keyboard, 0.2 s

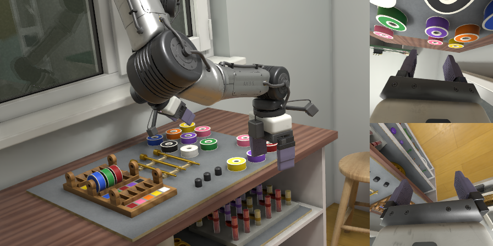R 150 481 1165, 0 100 0, 44 -1 -90, 94. L -58 528 1670, 55 69 47, -65 0 76, 60. Camera 628, -3 31 95, 100 10 0

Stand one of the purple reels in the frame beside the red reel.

L> d5 f15 w10 i2 l2
